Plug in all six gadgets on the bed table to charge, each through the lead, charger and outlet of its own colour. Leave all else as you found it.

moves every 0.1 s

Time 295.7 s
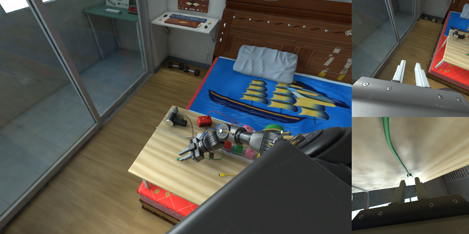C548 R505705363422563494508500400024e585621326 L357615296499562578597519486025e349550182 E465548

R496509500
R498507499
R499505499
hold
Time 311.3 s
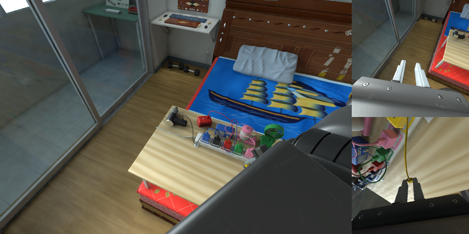C548 R583682340465591520545535418014e627558327 L357615296499562578597519486025e349550182 E465548

R528489504521485476500
R527491504520486475500
R527492505520487474500
R528494506519489473500
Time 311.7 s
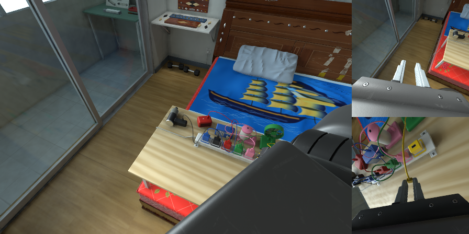C548 R595677342492590543575534443014e627558326 L357615296499562578597519486025e349550182 E465548

R528497507517491471500
R528502507515493470500
R525509508512495473500
R521514509509498477500
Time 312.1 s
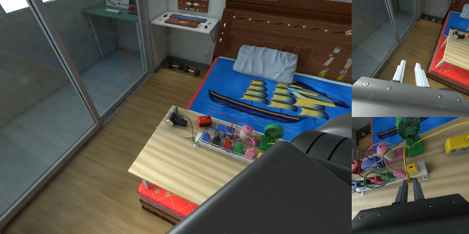C548 R606677344519577560589512456014e630573318 L357615296499562578597519486025e349550182 E465548

R513515509505499485500
R506513508503500492500
R502508505
R500504502
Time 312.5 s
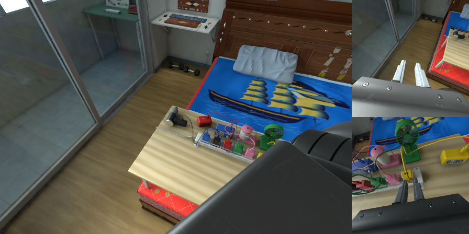C548 R609682347530571564590500457014e629584312 L357615296499562578597519486025e349550182 E465548

R500501500500500500500
hold
hold
hold
R500500505
